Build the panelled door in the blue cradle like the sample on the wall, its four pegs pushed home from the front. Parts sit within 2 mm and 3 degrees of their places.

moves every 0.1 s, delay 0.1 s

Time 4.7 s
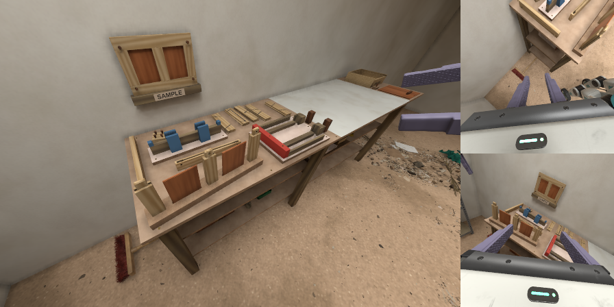C542 R572528312428538559556482581128e625572245 L355562282514591539598493483042e363553205 E494543

B500500424
L501499500 B500500421
R501500500 B500500419
B500500418
L500500500 B500500419
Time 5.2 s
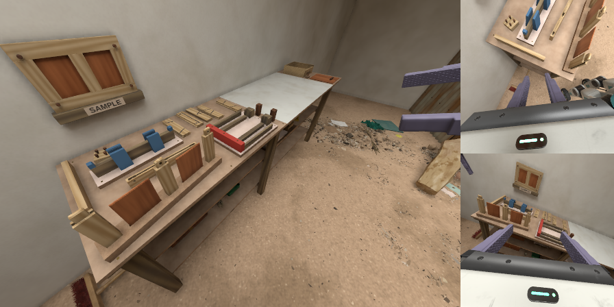C542 R572528312428537559556482581128e625572245 L355562283514591539598493483042e362553205 E494543

B500500421
B500500423
B500500426
B500500430
R499500500 B500500435
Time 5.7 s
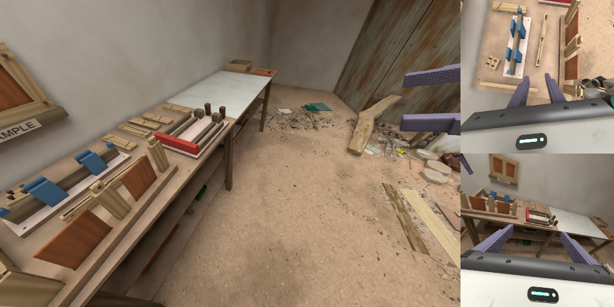C542 R572528312428537559557482581128e625572242 L355562283514591539598493483042e362553209 E494543

B500500441
L499500499 B500500448
B500500456
B500500464
R499500501 B500500472
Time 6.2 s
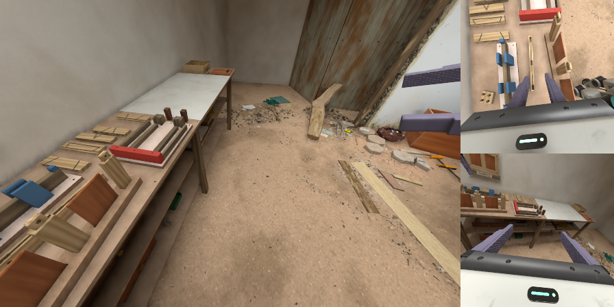C542 R572528312428537559557482581128e624572245 L355562282513591539598493483042e362553205 E494543

L500500499 B500500480
B500500489
R499500500 L499500499
hold
hold
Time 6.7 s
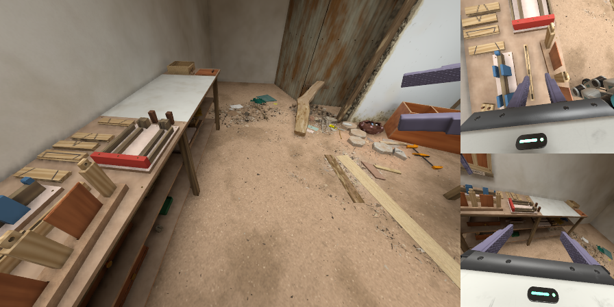C542 R571528313428537559556482581128e625572245 L355562282513591539598493483042e362553205 E494543

hold
hold
L491509500497500503500
L482521501493500505500
L479535504492500506500
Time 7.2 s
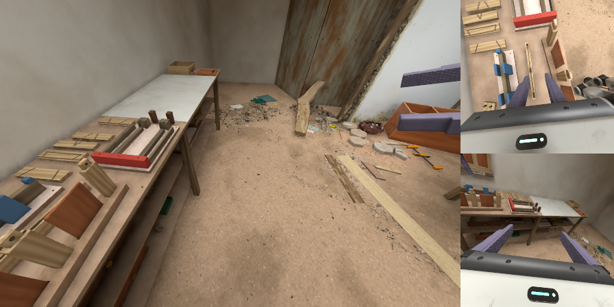C542 R571528313428538559556482581128e625572245 L352564282511592537598495483042e362553205 E494543

L481545508493500505500
L490551511496500503500
L498553514
L502554516
L503553517
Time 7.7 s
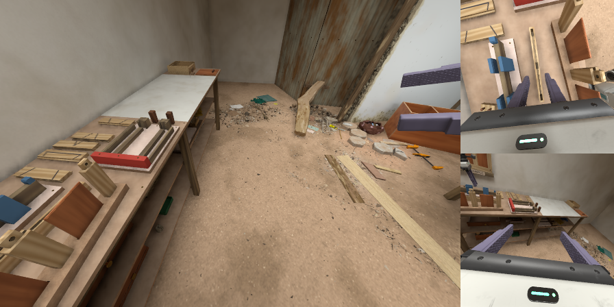C542 R571528313428538559556482581128e625572245 L346590288506596528599499483042e363555203 E494543

L503550516e501501497
L503545514
L503536511
L502526508
L501513505
